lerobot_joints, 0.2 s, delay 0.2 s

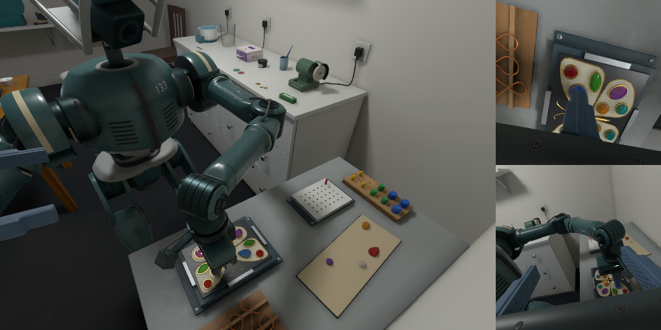R joints 46 49 5 107 -52 88 -24, 389 -228 1126, 11 97 -19, 99 -12 -6, 110. L joints 89 0 -84 68 -93 95 -31, 490 -60 852, 0 1 -100, -99 17 0, 0. Torso joints 263. Base. Camera 727 -182 1339, -57 51 -64, 67 74 0
{"right_j1.pos": 45.9, "right_j2.pos": 49.1, "right_j3.pos": 5.1, "right_j4.pos": 106.7, "right_j5.pos": -52.3, "right_j6.pos": 87.6, "right_j7.pos": -24.1, "right_grip.pos": 100, "left_j1.pos": 88.9, "left_j2.pos": -0.2, "left_j3.pos": -84.1, "left_j4.pos": 68.3, "left_j5.pos": -93.4, "left_j6.pos": 95.4, "left_j7.pos": -31.4, "left_grip.pos": 0, "t1.pos": 263.5, "forward.pos": 0.0, "left.pos": 0.0, "turn_left.pos": 0.0}

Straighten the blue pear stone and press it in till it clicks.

{"right_j1.pos": 45.8, "right_j2.pos": 49.1, "right_j3.pos": 5.2, "right_j4.pos": 106.7, "right_j5.pos": -52.3, "right_j6.pos": 87.6, "right_j7.pos": -24.2, "right_grip.pos": 100, "left_j1.pos": 89.9, "left_j2.pos": 2.6, "left_j3.pos": -80.7, "left_j4.pos": 70.5, "left_j5.pos": -91.1, "left_j6.pos": 94.9, "left_j7.pos": -31.6, "left_grip.pos": 0, "t1.pos": 264.2, "forward.pos": -0.2, "left.pos": 0.1, "turn_left.pos": 0.0}
